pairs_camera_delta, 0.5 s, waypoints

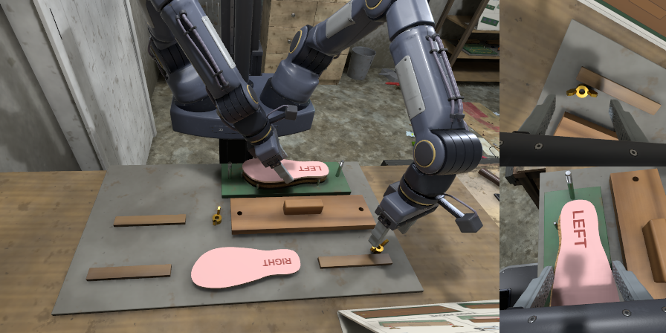R 90 -1 735, 52 59 62, 8 69 -72, 77. L 291 140 599, -6 72 69, -90 26 -35, 70. Base. Camera 578, 6 -72 -69

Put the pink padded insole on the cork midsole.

R: position x=-9 y=+0 z=+10 rotation rx=-0.3 ry=-1.9 rz=+1.3 grip=-9 | L: position x=+0 y=+0 z=+0 rotation rx=+0.0 ry=+0.0 rz=+0.0 | base forward=+0 left=+0 turn_left=+0.0
